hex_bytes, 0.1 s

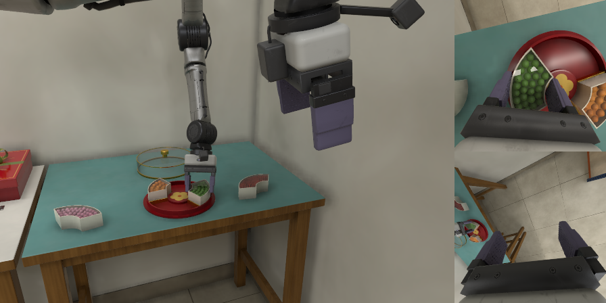R 99 97 377, 21 96 16, 19 12 -97, 94. L -80 473 928, -2 90 -44, -100 0 5, 63. Base. Camera 1317, 0 35 94, 100 -1 0

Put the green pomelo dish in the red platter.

8008008008008008000007F880180C800800800272800800800
